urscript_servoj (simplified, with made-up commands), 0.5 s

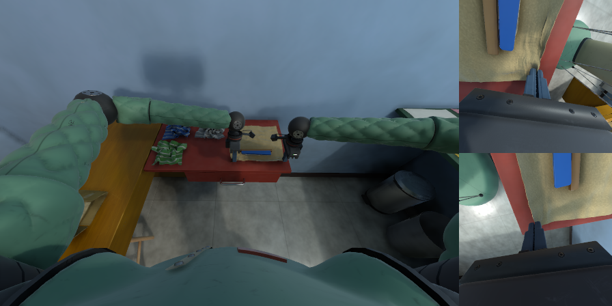R joints 81 61 -106 124 73 -73 -23, 589 -283 805, -1 0 -100, 100 -1 -1, 0. L joints 79 26 -103 105 92 -78 -12, 604 -29 783, -30 0 -95, -95 1 30, 2. Torso joints 680. Base. Head 0 52. Camera 139 -3 1432, 61 0 -79, 0 -100 0
right: servoj([1.4128, 1.0682, -1.8450, 2.1639, 1.2664, -1.2802, -0.4069])
right: rq_move(254)
left: servoj([1.3721, 0.4506, -1.8029, 1.8381, 1.6082, -1.3657, -0.2098])
left: rq_move(251)
set_torso([0.680])
set_base([0.000, 0.000, 0.0000])
set_head([-0.0011, 0.9002])

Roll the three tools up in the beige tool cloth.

right: servoj([1.4642, 1.0172, -1.8293, 2.0592, 1.5083, -1.3772, -0.5161])
right: rq_move(255)
left: servoj([1.3738, 0.4396, -1.7678, 1.7690, 1.7268, -1.4298, -0.2821])
left: rq_move(255)
set_base([0.000, 0.000, -0.0001])
set_head([0.0011, 0.8990])
